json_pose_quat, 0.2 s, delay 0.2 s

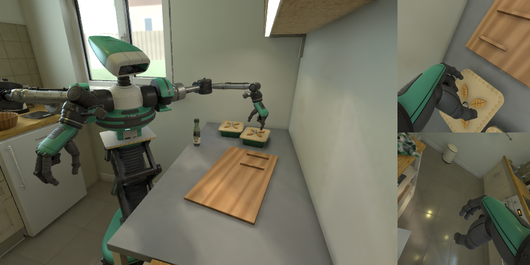R 543 -304 229, 1 0 -100, 45 -89 0, 40, tips 15 20 124, 24 74 125, 6 74 125, -10 40 66, -22 39 59. L 359 666 144, -35 -1 -94, -92 -18 34, 53, tips 15 0 125, 15 -93 126, 7 -43 74, -10 -40 66, -21 -39 60. Base. Camera 1144 -248 540, -78 50 -36, 54 84 0
{"right": {"position": [0.543, -0.304, 0.229], "rotation": [0.001, 0.973, 0.231, 0.003], "gripper": 0.040, "thumb": [0.015, 0.020, 0.124], "index": [0.024, 0.074, 0.125], "middle": [0.006, 0.074, 0.125], "ring": [-0.010, 0.040, 0.066], "little": [-0.022, 0.039, 0.059]}, "left": {"position": [0.359, 0.666, 0.144], "rotation": [0.117, 0.756, -0.630, -0.133], "gripper": 0.053, "thumb": [0.015, 0.000, 0.125], "index": [0.015, -0.093, 0.126], "middle": [0.007, -0.043, 0.074], "ring": [-0.010, -0.040, 0.066], "little": [-0.021, -0.039, 0.060]}, "base": [0.000, 0.000, 0.000]}

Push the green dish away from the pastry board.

{"right": {"thumb": [0.015, 0.019, 0.124], "little": [-0.021, 0.039, 0.059]}, "left": {"position": [0.358, 0.658, 0.144], "rotation": [0.099, 0.661, -0.712, -0.214], "index": [0.015, -0.092, 0.125], "ring": [-0.010, -0.040, 0.067]}}
